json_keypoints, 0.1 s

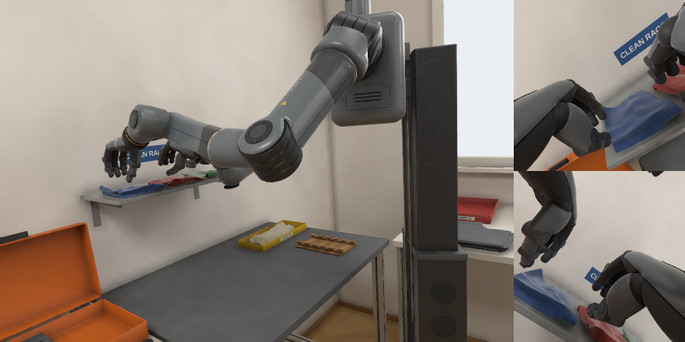R 611 36 402, 72 -31 -62, 56 -26 78, 20, tips 17 28 124, 25 65 124, 6 65 125, -14 65 121. L 686 135 398, 35 -23 -91, -82 40 -41, 20, tips 17 -28 123, 25 -65 125, 6 -65 125, -14 -65 121. Base. Camera 115 978 502, 23 -96 -13, -97 -22 -8
{"right": {"points": [524.8, 72.8, 476.3, 600.0, 41.1, 386.1, 622.6, 30.5, 417.6], "thumb": [16.9, 28.3, 123.8], "index": [25.2, 65.1, 124.4], "middle": [5.6, 64.9, 124.6], "ring": [-14.2, 65.3, 121.0]}, "left": {"points": [644.0, 162.0, 507.1, 669.4, 142.9, 389.6, 702.2, 126.7, 406.2], "thumb": [16.9, -28.4, 123.4], "index": [25.2, -65.5, 124.6], "middle": [5.6, -64.8, 124.6], "ring": [-14.2, -65.0, 120.8]}, "base": [0.0, 0.0, 0.000]}

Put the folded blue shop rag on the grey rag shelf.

{"right": {"points": [519.3, 48.1, 499.5, 584.1, 19.8, 400.5, 610.0, 8.1, 428.9], "thumb": [16.8, 27.8, 123.1], "index": [24.9, 65.0, 124.4], "middle": [5.6, 65.6, 124.2], "ring": [-14.6, 64.9, 120.7]}, "left": {"points": [649.9, 163.4, 523.6, 668.6, 148.4, 404.3, 702.3, 131.7, 418.4], "thumb": [16.7, -28.0, 123.3], "index": [25.7, -65.4, 124.6], "middle": [5.6, -64.7, 124.7], "ring": [-14.6, -65.0, 120.8]}, "base": [0.1, 0.0, 0.000]}
